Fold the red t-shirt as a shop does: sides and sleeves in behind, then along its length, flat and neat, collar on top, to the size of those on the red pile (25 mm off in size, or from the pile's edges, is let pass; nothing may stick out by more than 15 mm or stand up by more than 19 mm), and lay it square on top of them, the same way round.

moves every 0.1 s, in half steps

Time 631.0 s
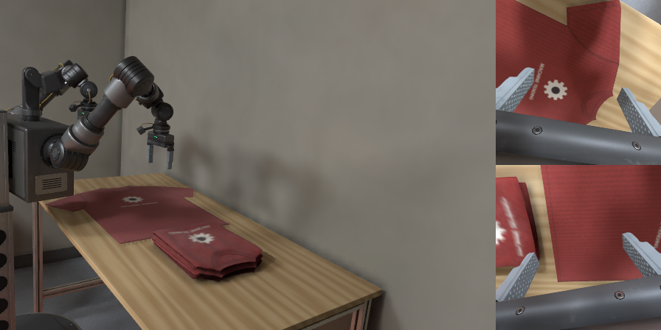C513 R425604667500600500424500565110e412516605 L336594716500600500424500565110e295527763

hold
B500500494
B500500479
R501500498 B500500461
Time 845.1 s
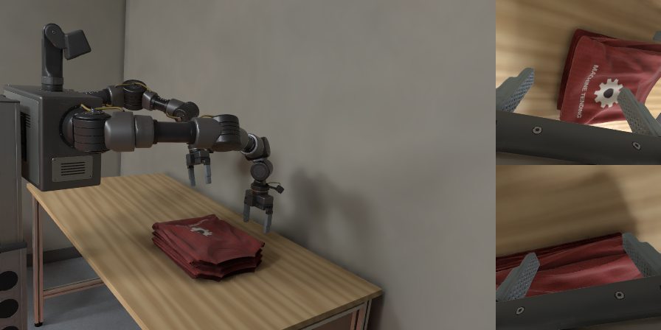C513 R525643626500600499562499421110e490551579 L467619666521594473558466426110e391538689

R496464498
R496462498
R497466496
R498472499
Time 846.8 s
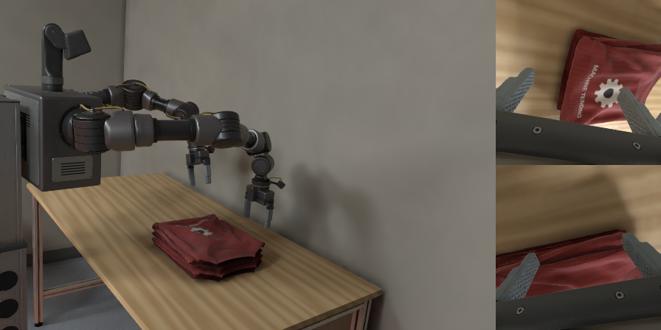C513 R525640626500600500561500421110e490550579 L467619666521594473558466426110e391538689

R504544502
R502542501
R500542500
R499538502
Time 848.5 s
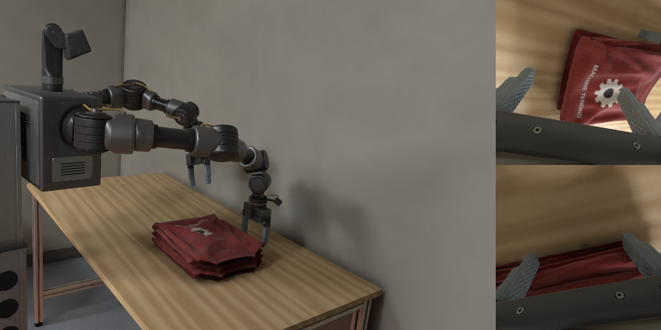C513 R524655625500600500561500421110e490560580 L467619666521594473558466426110e391538689

R490500493
R492500494
R492498494
R490498493
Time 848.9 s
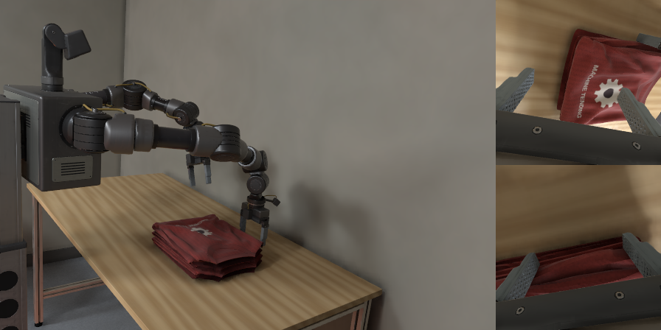C513 R522655623500600500562500421110e491559577 L467619666521594473558466426110e391538689

R490500493
R492500494
R492500494
R490500493
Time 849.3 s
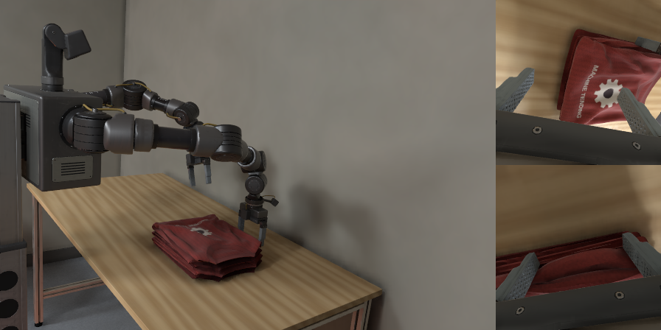C513 R521655622500600500562500421110e492559575 L467619666521594473558466426110e391538690

R490500493
R489500494
R489500494
hold
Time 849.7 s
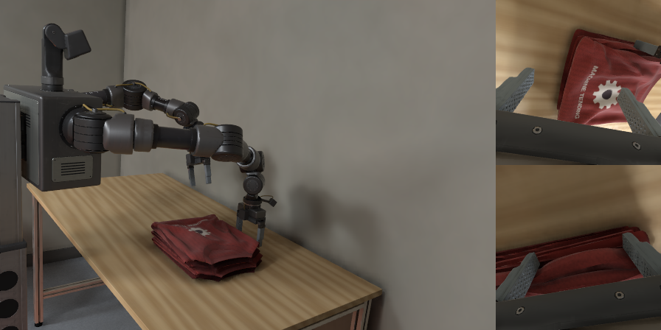C513 R519655621500600500562500421110e493558572 L467619666521594473558466426110e391538689

R496500498
hold
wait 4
R501496503
R504490505500502500500
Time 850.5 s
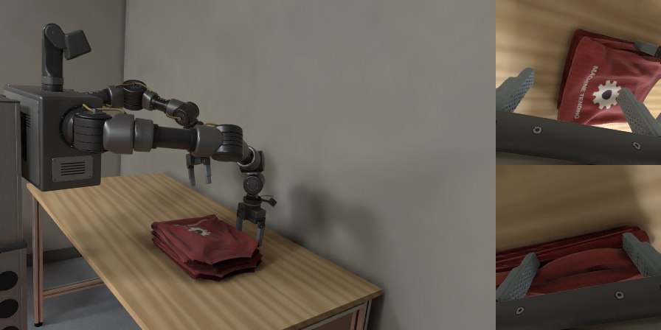C513 R519655621500600500562500421110e493558572 L467619666521594473558466426110e391538689

R505480503500504500500
R507472499500508500500
R507462495500510500500
R509458491500514500490
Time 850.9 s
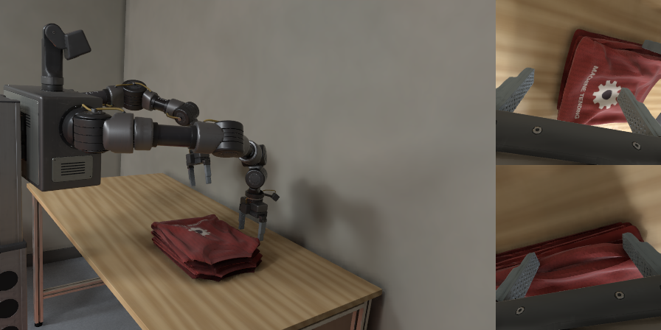C513 R520650621500600500558500418110e493555572 L467619666521594473558466426110e391538689

R510464490500518500486
R509474487500520500500
R509480484500522500500
R505484478499524502500
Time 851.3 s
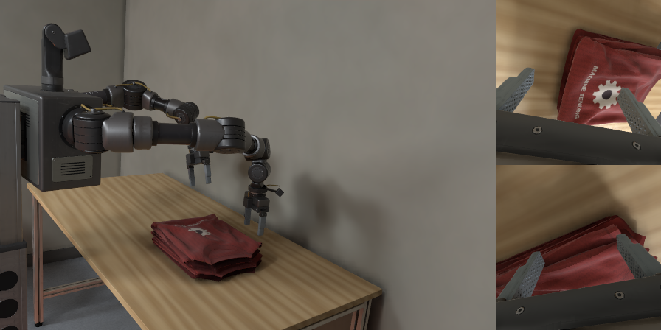C513 R522643618500600500545500411096e494552568 L467619666521594473558466426110e391538689

R503488474500524500500
R501488473500522500500
R501492473500518500500
R501494478500516500500
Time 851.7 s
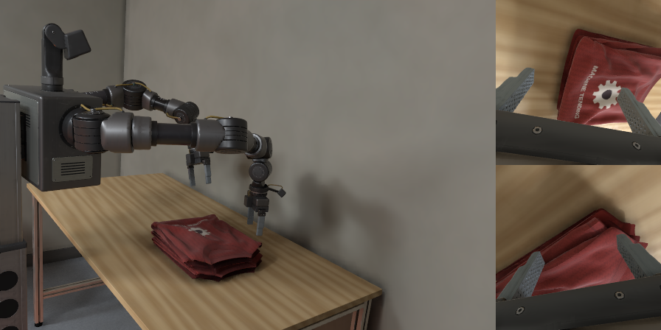C513 R523641612500600500529500404096e496551562 L467619666521594473558466426110e391538689

R500498484500512500500
R499500488500508500500e501492489
R499500493
R498498499500502500500
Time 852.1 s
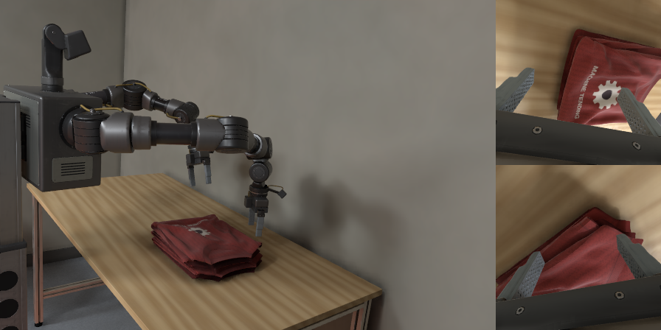C513 R523641610500600500524500403096e496550559 L467619666521594473558466426110e391538689

hold
hold
R500504500499500502514
R500510500499502502500
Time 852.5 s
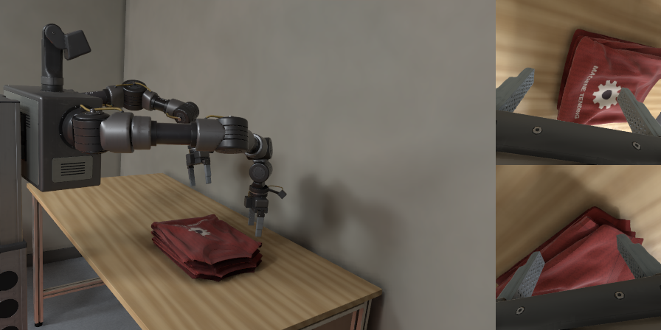C513 R523641610499600500523500403097e496550559 L467619666521594473558466426110e391538689

R500520500500506500500
R500526500500508500500
R498528499500508500500
R498528499500506500500
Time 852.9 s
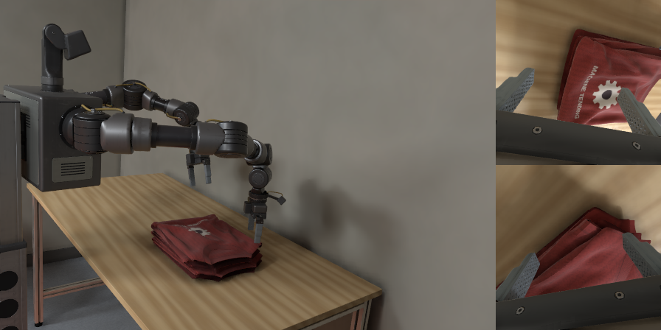C513 R523647610499600500518500402110e496554560 L467619666521594473558466426110e391538689

R500520500500506500500
R500514500
hold
hold
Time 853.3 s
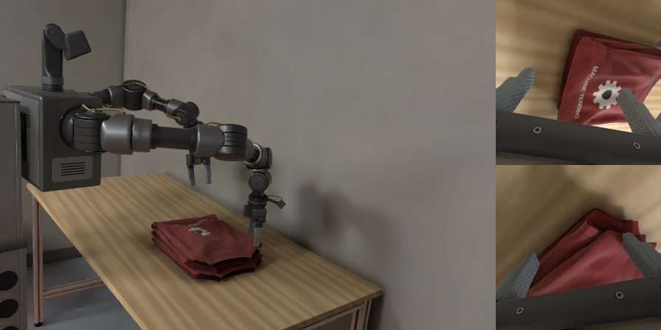C513 R523649610499600500516500401110e496556561 L467619666521594473558466426110e391538689

hold
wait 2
R500504500
R500508500
R498510499
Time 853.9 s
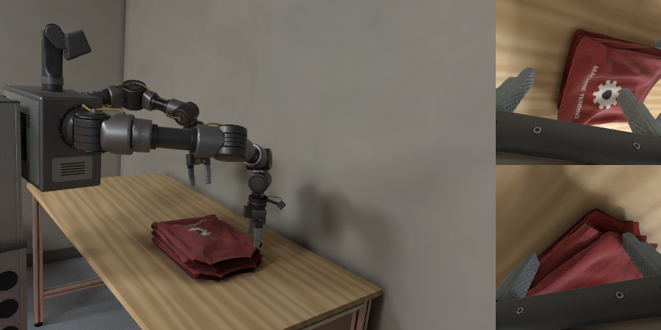C513 R523650609499600500516500401110e496556561 L467619666521594473558466426110e391538689

R498508499
R500508500
R500508500
R499510502
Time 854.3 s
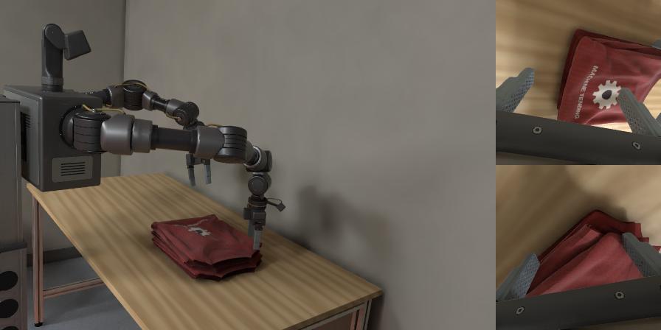C513 R523652609499600500516500401110e496557561 L467619666521594473558466426110e391538689

R500510500
R500508500
R500504500
R498504499
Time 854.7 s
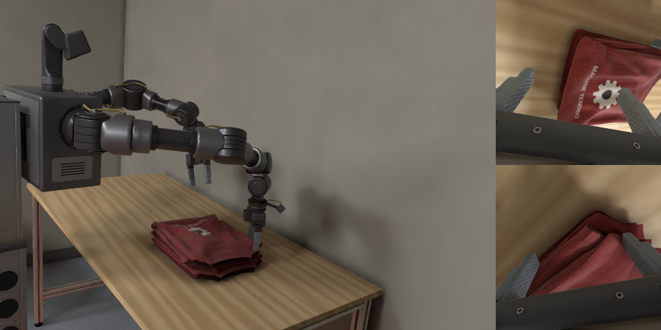C513 R523654609499600500516500401110e496559562 L467619666521594473558466426110e391538689

R498506499
R500500500
hold
hold
hold
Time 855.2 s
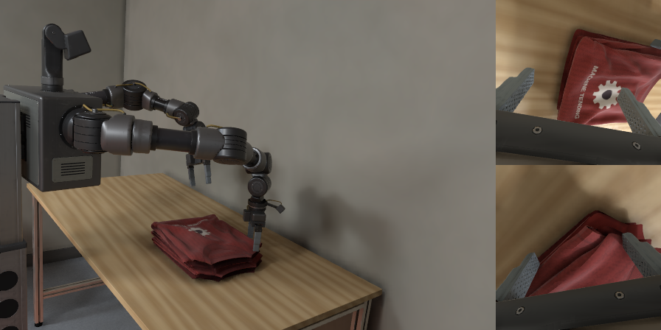C513 R523654609499600499516500401110e496559562 L467619666521594473558466426110e391538689

hold
hold
R502500501501498498500
R504502502501496498500
R504502502501494498500
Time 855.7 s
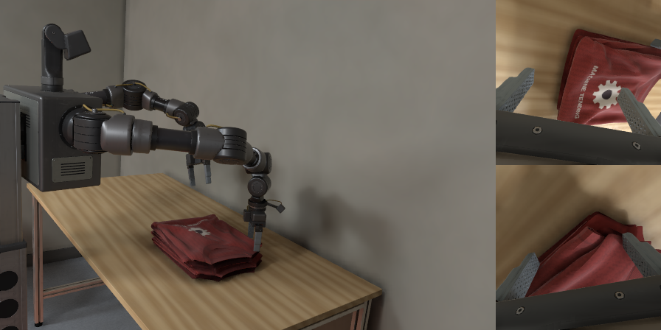C513 R523654610500600500518500402110e496558562 L467619666521594473558466426110e391538689

R503500504501492498500
R503500504501492498500
R503500504502492501500
R504500502502492501500
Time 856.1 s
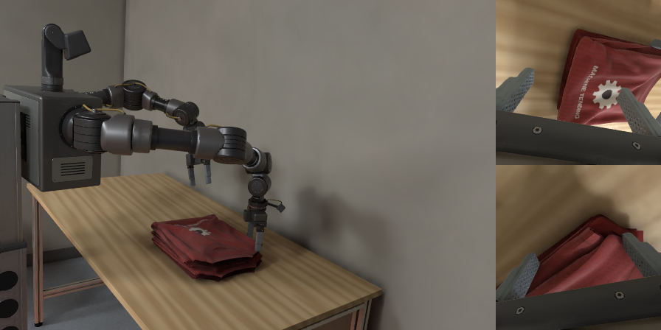C513 R524654610500600500523500403110e496558562 L467619666521594473558466426110e391538689

R504500502500492500500
R504502502500492500500
R503500504500494500500
hold
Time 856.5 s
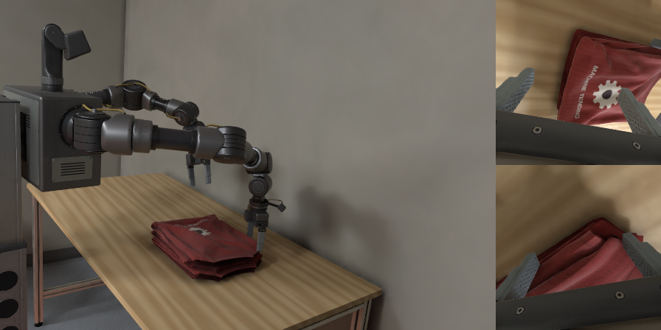C513 R524654611500600500528500404110e495558563 L467619666521594473558466426110e391538689

hold
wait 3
R500502500500496500500
R502504501502492501500
R502504501502492501500
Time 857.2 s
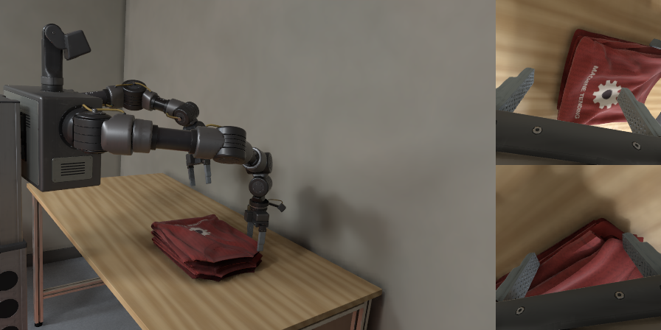C513 R524654611500600500530500405110e495558564 L467619666521594473558466426110e391538689

R502502501500494500500
R503502504501492498500
R503502504501492498500
R503502504500492500500
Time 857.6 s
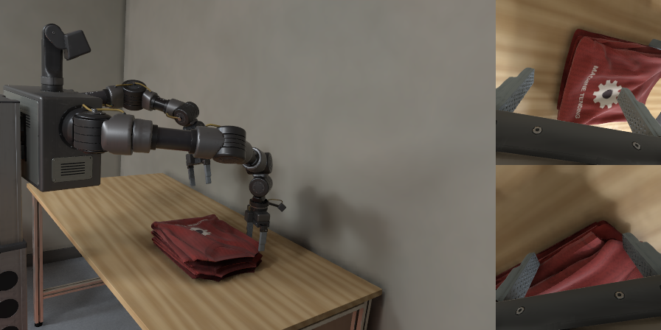C513 R525654611500600500535500406110e495558564 L467619666521594473558466426110e391538689

R503502504502492501500
R502502505502492501500
R502500505500492500500
R502500505500492500500
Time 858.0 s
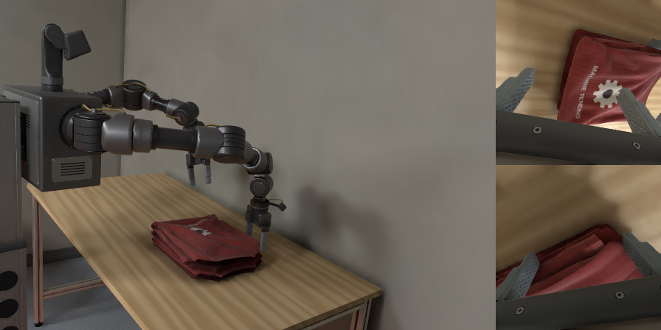C513 R525654612500600500541500409110e495558566 L467619666521594473558466426110e391538689

R502500505500494500500
R501500503500496500500
hold
hold
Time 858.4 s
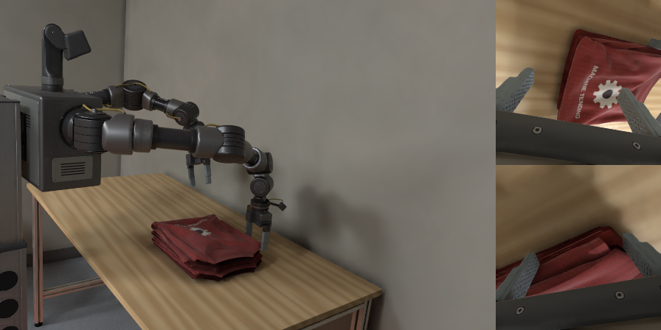C513 R526654612500600500544500410110e495558567 L467619666521594473558466426110e391538689

hold
hold
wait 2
L495500493498500499500
L490500481497498496500
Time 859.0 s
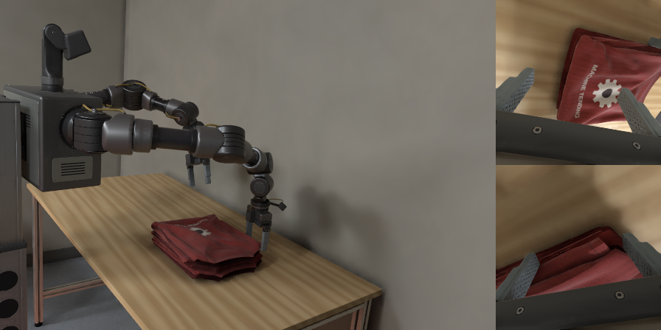C513 R526654612500600500544500410110e495558567 L467619665521594473558465426110e391538690

L483500468494498494500
L478500456490498493500
L474500443488496489500
L472498433486496488500
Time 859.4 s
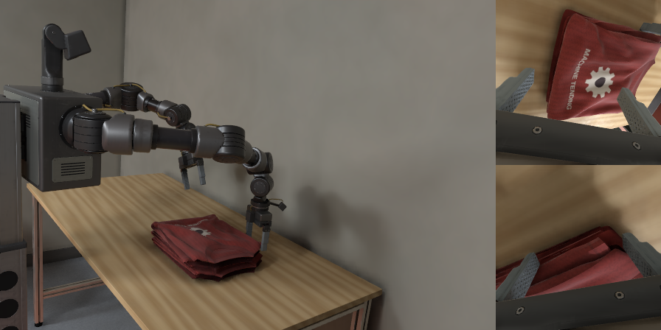C513 R526654612500600500544500410110e495558567 L462619654529590467557456430110e386541697

L472498429486496488500
L473500427484496487500
L477500429484496487500
L481500429484496487500
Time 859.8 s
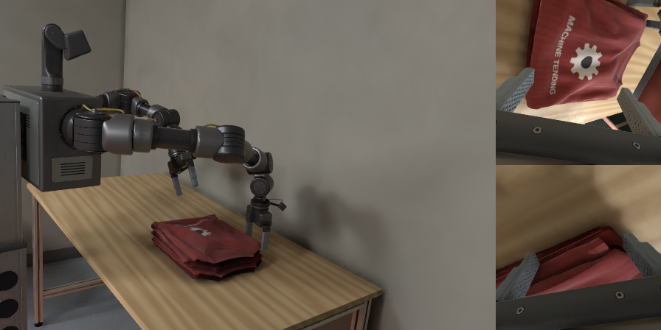C513 R526654612500600500544500410110e495558567 L457619639538583459555444438110e382547703

L483502430488496489500
L486502429490496490500e505524498
L490500426490496490500e512526490
L492502426490496490500e514526487
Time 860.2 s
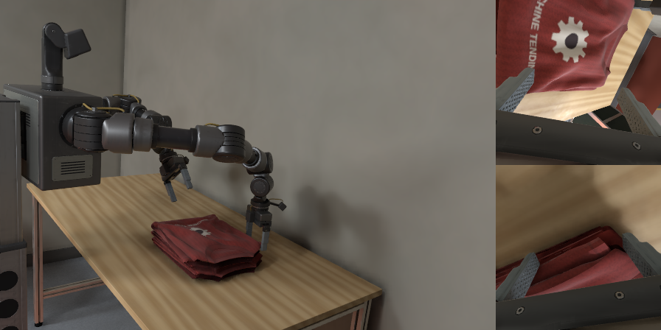C513 R525655612500600500544500410110e495558567 L455620624545576454552435444110e383553702

L495504425490496490500
L497504426490496490500
L499506425490496490500
L501504421490498490500
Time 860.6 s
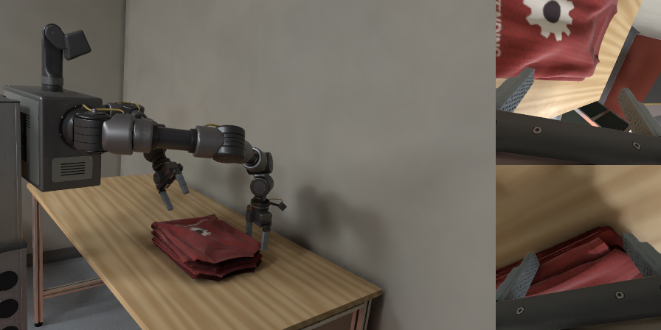C513 R526654612500600500544500410110e495558567 L454621608552569450548428451110e387561697

L505504423490496488500
L508506422490496488500
L510508422490496490500
L513508425490496490500
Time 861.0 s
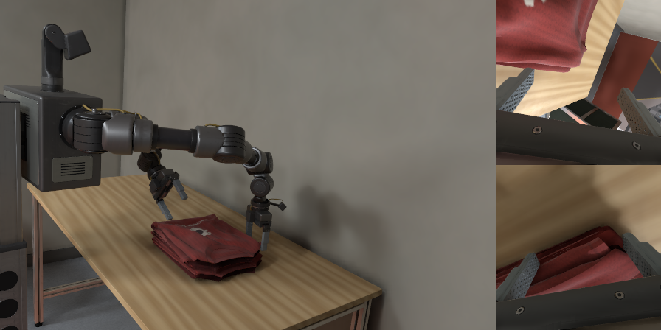C513 R526654612500600500544500410110e495558567 L456622591559561447544421458110e392570688

L513506434491496491500e519534456
L511504445493498492500
L508504459494498494500
L505502473496498495500
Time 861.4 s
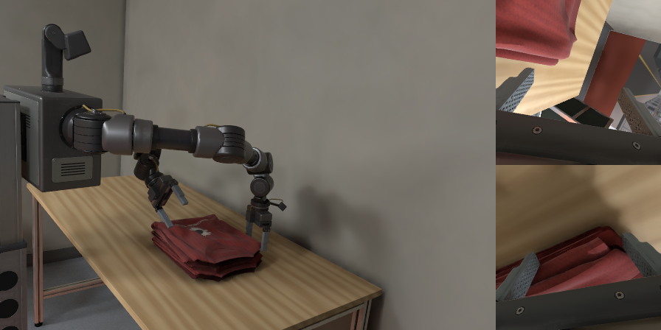C513 R526654612500600500544500410110e495558567 L459623580563555445540417463110e395576680

L502500488
hold
hold
L501504494
L503508486498500499500
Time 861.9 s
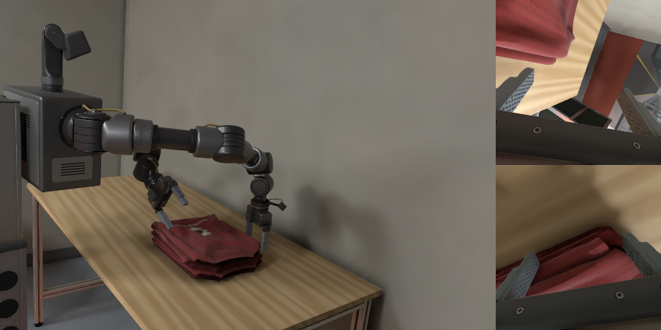C513 R526654612500600500544500410110e495558567 L459623579563554445540416463110e396578678

L504514475497500496500
L505520466496498495500
L505526457494498494500
L506530451494498494500
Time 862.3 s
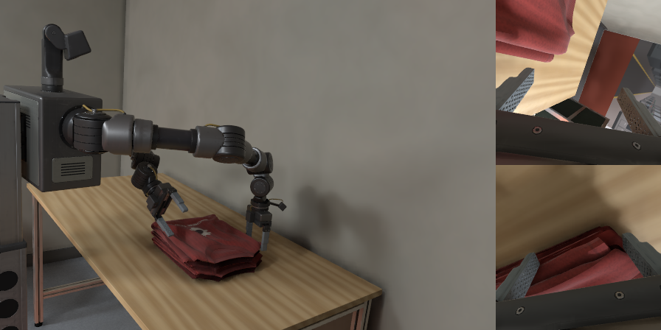C513 R526654612500600500544500410110e495558567 L460627572565551444538414466110e396584673

L507532445492498494500
L508530447492498494500
L507528454494500494500
L505522462496500495500
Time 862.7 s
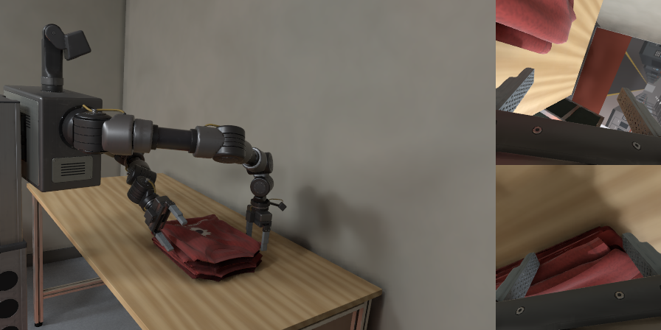C513 R526654612500600500544500410110e495558567 L462634561568545442534411471110e396593663

L503516472496498495500e490534472
L501510482e487534482
L499504493
L499502497
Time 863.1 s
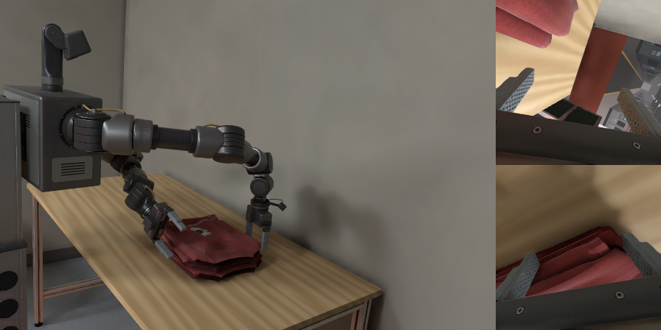C513 R526654612500600500544500410110e495558567 L463637556569543441533410473110e394599659

L500500500
hold
R500498500
R502490501
R503482499501504498490
